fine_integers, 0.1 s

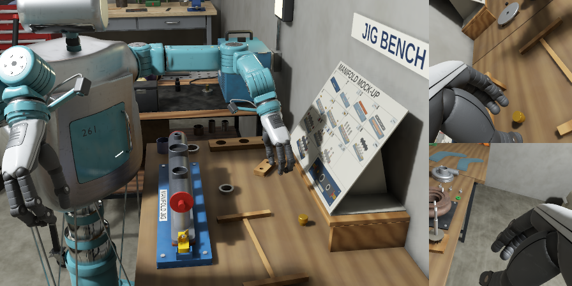R 549 -437 338, 35 13 -93, 34 -94 0, 29, tips 16 25 125, 22 69 125, 4 69 125. L 597 189 153, 4 6 -100, -86 50 -1, 38, tips 15 -21 124, 22 -74 125, 4 -73 125. Base. Camera 1077 -760 713, -53 73 -43, 81 58 -1
54863,-43710,33841,-29745,-5291,-5830,2864,1564,2521,12458,2153,6888,12516,402,6883,12477,59750,18876,15279,-15324,26624,514,3798,1480,-2056,12437,2151,-7364,12541,401,-7345,12505,0,0,0

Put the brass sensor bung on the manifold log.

54862,-43722,33843,-29735,-5292,-5829,2845,1550,2543,12456,2153,6883,12518,402,6878,12481,64492,18567,13984,-13510,27184,612,3825,1500,-1992,12434,2147,-7372,12539,404,-7352,12501,-3,-1,-1
